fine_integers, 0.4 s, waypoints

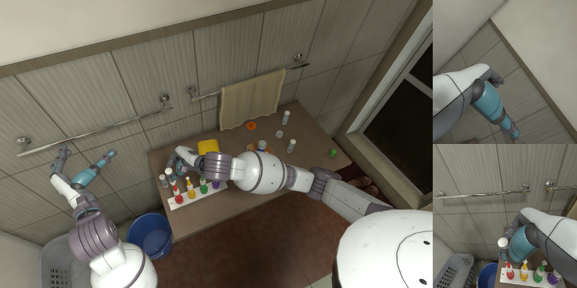R 664 205 284, 11 60 -79, 98 -17 0, 11, tips 21 35 153, 23 77 155, 9 55 79. L 680 406 525, 85 -52 -10, -52 -86 3, 119, tips 21 13 152, 30 -130 154, 6 -130 154. Base. Camera 176 224 1106, 53 -23 -82, -42 -91 -2
66437,20480,28432,-20173,-16941,-6932,1096,2125,3485,15300,2345,7723,15482,891,5520,7888,68037,40646,52472,20144,-5265,18040,11900,2138,1350,15194,2990,-12958,15360,578,-13009,15448,0,0,0

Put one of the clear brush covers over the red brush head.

66374,20444,25538,-20053,-16799,-7027,0,2225,4422,15118,2464,6826,15249,890,5521,7877,68066,40623,52491,20142,-5266,18043,11900,2134,1348,15194,2990,-12955,15362,578,-13005,15450,2,-2,0
